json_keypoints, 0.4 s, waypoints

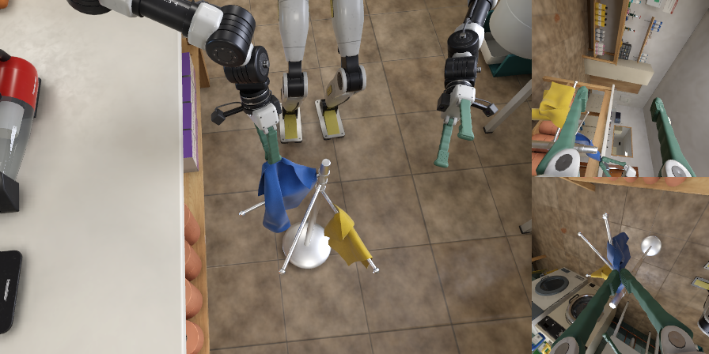R 604 -231 860, 39 16 -91, -84 -34 -42, 1. L 635 202 859, 93 -36 3, -2 5 100, 124. Camera 1048 -262 1744, -40 1 -91, 10 99 -3
{"right": {"points": [557.2, -250.2, 968.7, 613.3, -227.9, 864.5, 595.6, -235.0, 855.5]}, "left": {"points": [522.9, 245.1, 854.7, 633.3, 204.9, 930.6, 636.0, 198.2, 786.9]}}

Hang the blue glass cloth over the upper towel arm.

{"right": {"points": [525.0, -258.1, 908.0, 582.0, -235.3, 804.4, 565.2, -241.9, 795.6]}, "left": {"points": [523.5, 244.9, 855.0, 633.8, 204.7, 931.0, 636.6, 198.0, 787.4]}}
